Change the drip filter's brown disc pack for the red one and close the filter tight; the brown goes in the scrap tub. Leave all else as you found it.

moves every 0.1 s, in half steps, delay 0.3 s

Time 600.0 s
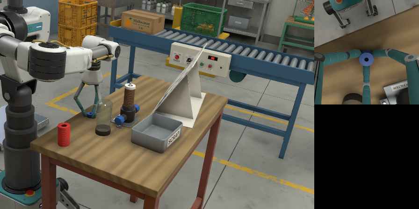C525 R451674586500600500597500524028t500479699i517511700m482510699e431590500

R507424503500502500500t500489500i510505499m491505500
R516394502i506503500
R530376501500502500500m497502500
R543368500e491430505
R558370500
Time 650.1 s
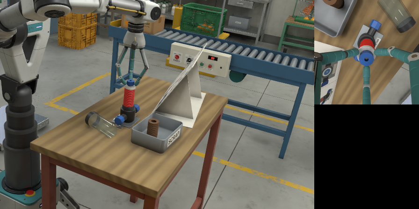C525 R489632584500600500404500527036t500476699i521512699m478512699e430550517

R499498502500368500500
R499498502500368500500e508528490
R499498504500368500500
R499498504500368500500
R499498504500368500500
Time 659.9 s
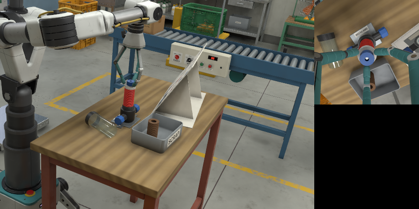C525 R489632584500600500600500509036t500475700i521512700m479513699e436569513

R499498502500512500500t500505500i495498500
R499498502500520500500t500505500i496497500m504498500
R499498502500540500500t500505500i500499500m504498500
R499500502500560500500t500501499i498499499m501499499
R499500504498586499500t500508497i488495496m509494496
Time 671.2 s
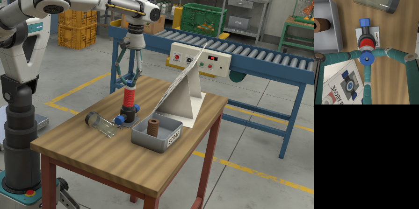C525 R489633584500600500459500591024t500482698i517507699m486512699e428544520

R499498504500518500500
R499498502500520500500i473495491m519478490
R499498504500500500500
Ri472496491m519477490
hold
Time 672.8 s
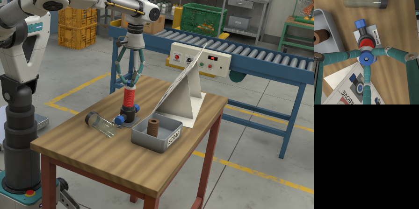C525 R489633584500600500468500595029t500479699i519508699m482511700e428543521

R489458489498406499500t500482501i514510500m485508500
R477462476498388499500t500489500i510507500
R466474461497378501500
R456486448499374502500t500499500e470526434
R450500441499372502500e465534426
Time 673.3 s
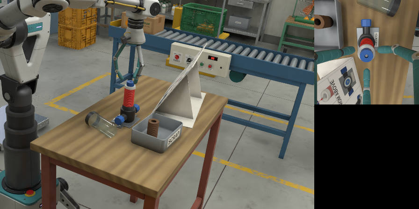C525 R488626583501600500431500572064t500460700i533519699m467519700e427545517

R447510438500372500500e461538424
R447520438500372500500e460544423
R449526439500372500500
R450532441497372501500
R453536445497372501500
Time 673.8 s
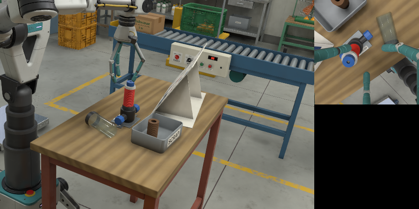C525 R479625571501600500401501490071t500458699i536521699m464521700e419551502

R458538453497372501500e466552445
R466538461499372502500e469548453
R476534473499384502500
R486528486499404502500
R493518495500434500500
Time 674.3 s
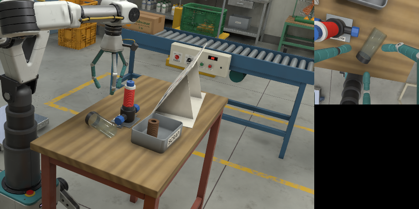C525 R469634558501600500456500410071t500458699i536521699m464521700e412562490

hold
R499502502500486500500
hold
R499498504
R499498504
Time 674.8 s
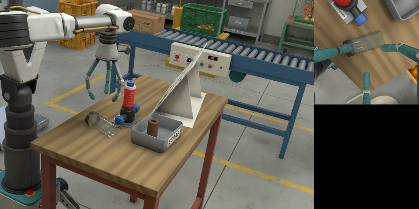C525 R467638556500600500500500400071t500458699i536521699m464521700e411566487

R497500503500504500500t500496500i503502500m496502500
R496510500500512500500t500491500i508505500m492505500
R493524497500526500500t500489500i509506500m491506500
R490540494500550500500t500493500i507504500
R490554492500572500500
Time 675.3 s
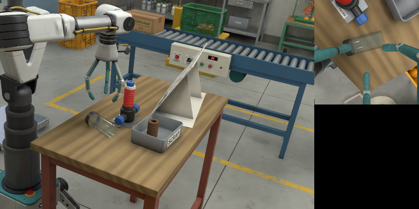C525 R467638556500600500499500400079t500453699i540523699m460523700e411567487

R493566495498586499500e494516489
R494568498498588499500m499500500e500516496
R496558500500578500500e498512495
R497542501500562500500
R499524502
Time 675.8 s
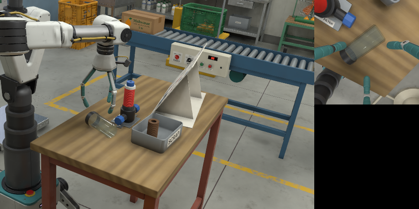C525 R465650554500600500453500412093t500447699i546526699m454527700e410570486

R499510502500518500500
hold
hold
hold
hold
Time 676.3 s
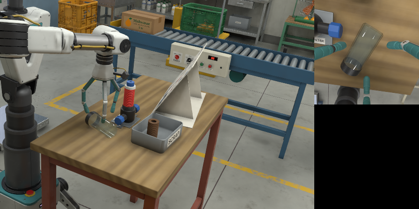C525 R465655554500600500430500429094t500447699i546526699m454527700e411571485

R499500504
R499506504
R499510504
R501512503
R501512503
R501512503
R499512502
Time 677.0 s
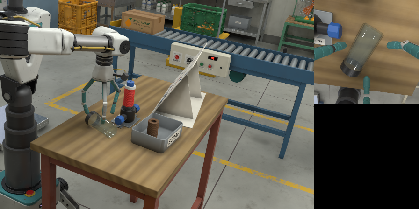C525 R465657554500600500430500429094t500447699i546526699m454527700e411572485

R499512504
R499512504
R499512504
R499512502
R499512502
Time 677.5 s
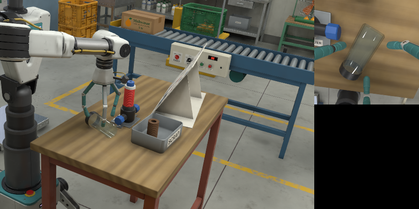C525 R465660554500600500430500429094t500447699i546526699m454527700e411573485

R499512502
R499512502
R499512504
R499512504
R499512504
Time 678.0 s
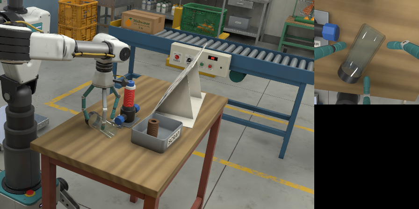C525 R465663554500600500430500429094t500447699i546526699m454527700e412575485

R499512502
R499512502
R499512502
R499514504
R499514504
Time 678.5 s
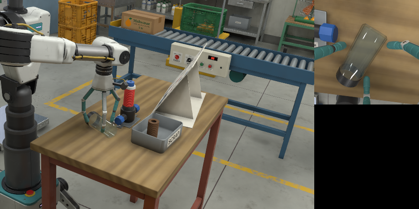C525 R465666554500600500430500429094t500447699i546526699m454527700e412576485

R499512504
R499512502
R499508502
hold
hold
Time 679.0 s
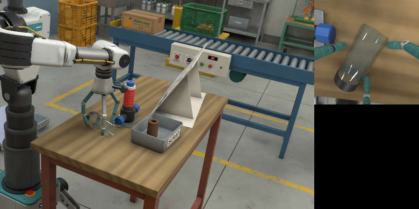C525 R465669554500600500430500429094t500447699i546526699m454527700e413578485

hold
Rt500504500i496498500m503498500
Rt500510500i491495500m508495500
Rt500512500i489494500m510494500
Rt500511500i491495500m510494500
Rt500505499i493496499m507496499
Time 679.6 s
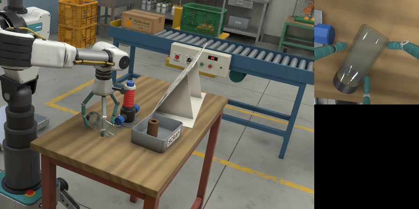C525 R465670554500600500430500429080t500454700i540523699m459524700e413578485

Rt500512498i485490497m515490497
Rt500520496i476485494m523485494
Ri480487495
Rt500524496i480484495m520485495
Rt500522497i488487497m513487497
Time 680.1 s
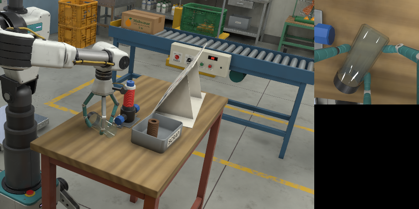C525 R465670554500600500430500429064t500457699i529521698m470520698e413579485

Rt500518497i493489498m508490498
Rt500514498i499492499m502492499
Rt500510499i502494500m498495500
Rt500508500i505496501m495496501
Rt500507500i506497501m494497501
Ri506497501m494497501
Rt500506499
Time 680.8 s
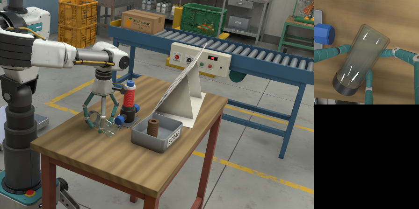C525 R465670554500600500430500429058t500457699i524520698m475521698e413579485

Rt500507499i503496500m497496500
Rt500509499i500495500m500495500
Rt500511498i498493499m502493499
hold
R499484504498494499500t500510498i499494499m501494499
R499462504498488499500t500509499i500495500m500495500
R499436504500474500500i501495500m499495500
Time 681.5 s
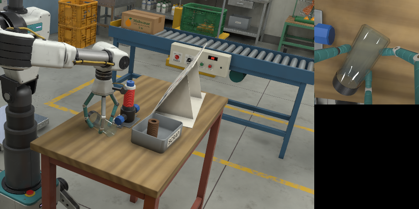C525 R465670554500600500430500429060t500458699i526520698m473521699e413579485

R499418504500460500500
R499408502500446500500t500508499e482460497
R499404502500436500500
R499402502500432500500
R499402504500430500500
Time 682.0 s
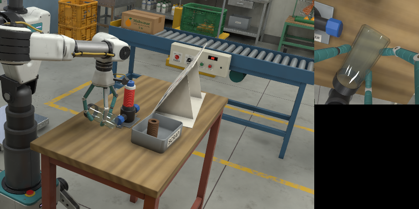C525 R465656554500600500450500413060t500458699i526521699m473521699e411573485

R500394504500428500500t500509499i500494499m501495499
R503384508500428500500
R510372517499428502500e503456519
R520366525499428502500t500510499i499494500m501494500e515450532
R533368541499428502500t500511498i497493499m503493499
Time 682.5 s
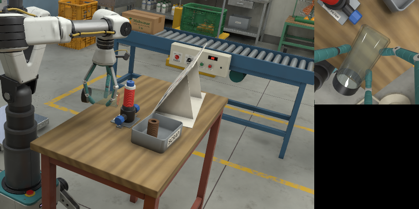C525 R466637554501600500494500400060t500458699i526520698m473521698e409566486

R546376557498428499500t500511499
R561394574498428499500i498494499m502494499
R575414588500428500500t500510499i499494500m500494500
R583444598500428500500t500509499i500495500m500495500
R588474602500428500500i501495500m499495500e579492603
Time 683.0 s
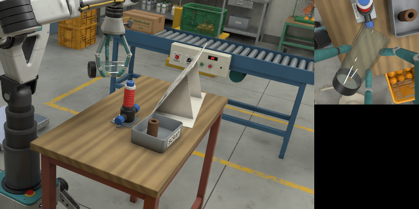C525 R473611562500600500544500410059t500458699i526520698m474521698e417556497

R575504586500434500500t500508499
R555522563501446498500m499496500
R529524535501464498500
R511514515501480498500
hold
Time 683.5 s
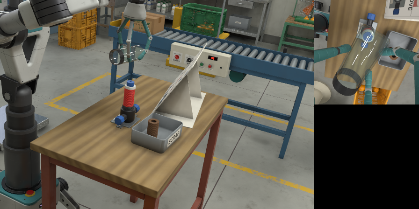C525 R489606581499600500581500442060t500458699i526520699m473521699e432554517

hold
hold
R497498501509500493500
R496498499521500485500
R494500493538500476500
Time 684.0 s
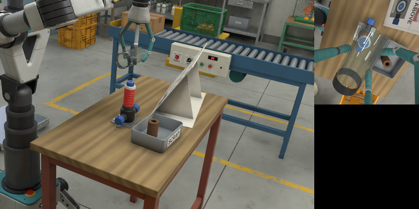C525 R491608582500600500586500449060t500458699i526520699m473521699e433556518

R493502491548500472500
R491502490556500468500
R491502490556500467500
R490504492559500466500
R492506493557500465500
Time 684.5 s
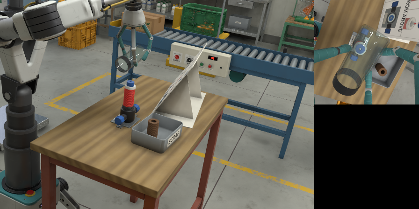C525 R491608583518594529586499449060t500458699i526520699m473521699e425565500

R494510493557500465500e406624413
R493512495556498467500e404626427
R493514495558498467500
R495516496558498467500
R497520497557500465500
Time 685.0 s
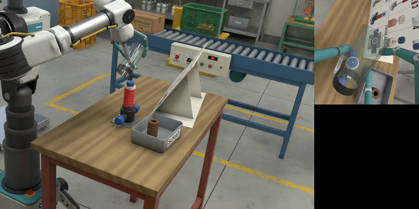C525 R491608583537571561586499449060t500458699i526520699m473521699e407589480

R496520499557500465500
R496522499557500465500
R498522499556500467500
R500520500548502472500
R500516500539502477500
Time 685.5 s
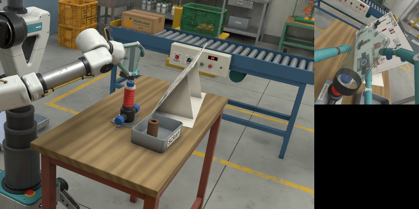C525 R491610583548530583587499450060t500458699i526520698m473521699e389619475

R499510502
R499504504512500492500
hold
R499498504503500499500
hold
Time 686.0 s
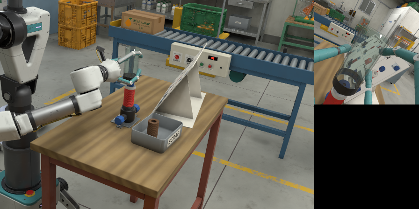C525 R491611583551501586586499449060t500458699i526520698m473521699e381643483

hold
hold
R499500504
R499506504498500499500
R499510504
R499512504
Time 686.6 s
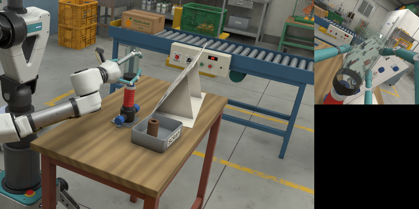C525 R491611583551500586586500449060t500458699i526520698m473521699e381645483

R499512504
R499512504
R499512504
R499512504
R501512503
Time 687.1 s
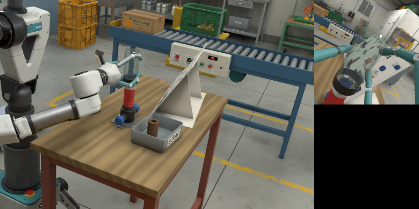C525 R491614583551500586586499449060t500458699i526520698m473521699e380646484

R501512503
R499512502e494502500
R499512504e492502499
R499514504e491502501
R499514504e492508503
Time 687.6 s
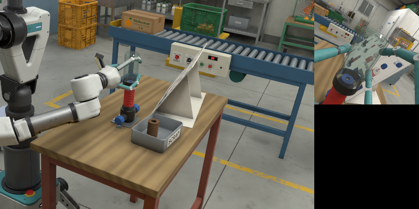C525 R491617583551500586586499449060t500458699i526520698m473521699e379648485

R499514502e491510505
R499514502e493510506
R499512502e493508506
R499512504e494508504
R499512504e493512506
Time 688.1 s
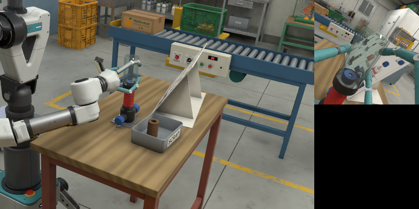C525 R491621583551500586586499449060t500458699i526520698m473521699e378649485

R499512504e494516510
R499512504e494520515
R499512504e493522517
R499512504e494520515
R499514502e494516510
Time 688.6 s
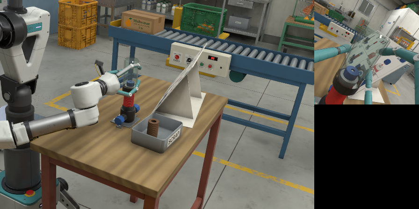C525 R491623583551500586586499449060t500458699i526520698m473521699e377651487

R499514502e494512509
R499514502e493510506
R499512502e493508506
R499512502e494508504
R499512502e494508504
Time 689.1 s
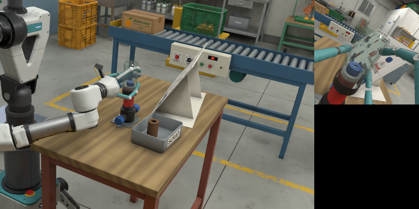C525 R491627583551500586586499449060t500458699i526520698m473521699e376654489

R499514504e494508504
R499512504e494510509
R499512504e493514512
R499512504e494518515
R499514502e493520517
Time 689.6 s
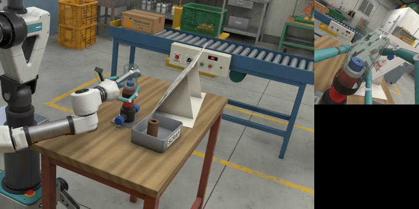C525 R492629583551500586586499449060t500458699i526520698m473521699e375656490

R499512502e494518515
R499514502e493514512
R497514501e494512510
R499512502
R499512502
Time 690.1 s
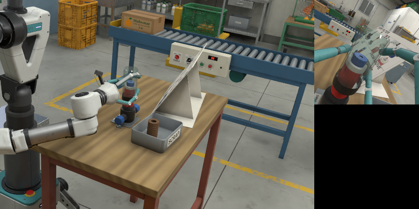C525 R492633583551500586586499449060t500458699i526520698m473521699e374660493

R497512501
R497512501
R497512501
R497514501
R497514501e494512510
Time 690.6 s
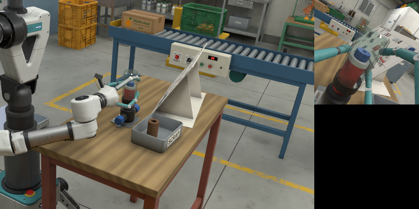C525 R492636583551500586586499449060t500458699i526520698m473521699e373662495

R497514501e496516516
R499514502e494518519
R499514502e495516517
R499512502e495512513
R497512501e494508509
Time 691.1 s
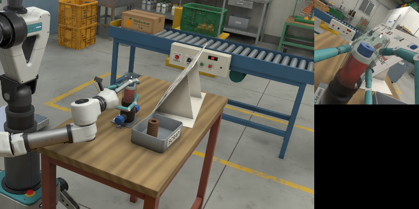C525 R492639583551500586586499449061t500458699i527521699m473521699e372664497

Re496506505
R498502499t500510499i499494500m501494499
R498502499497500501500i498494499
hold
R498496499
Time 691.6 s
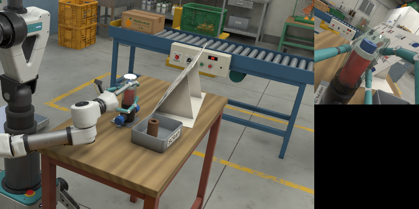C525 R491641583551500586586499449061t500457699i527521699m473521699e372666499

R498496499500500500500
hold
hold
hold
hold
R499498502t500511498m502494499
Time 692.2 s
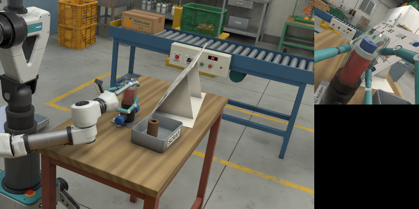C525 R492641584551500586586500449061t500457699i527521699m473521699e372666499

hold
hold
hold
R499498502
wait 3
Rt500510499m501494499
Rt500505499i504497500m496498500
Rt500495500i513502501m487503501
Rt500490500i519506501m481506501
Rt500490501i518506501m483506501
Rt500494500i509504500m492504500
Ri502501500m498501500
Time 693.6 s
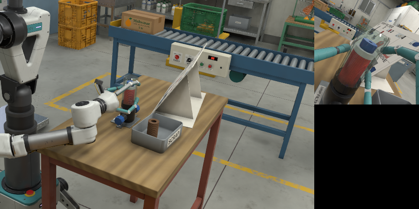C525 R492641583551500586586500449079t500452699i539523700m461523700e372666499

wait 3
R496498499
R487496484
R476494462
R463488442498500499500
R457484431495500502500e452490481
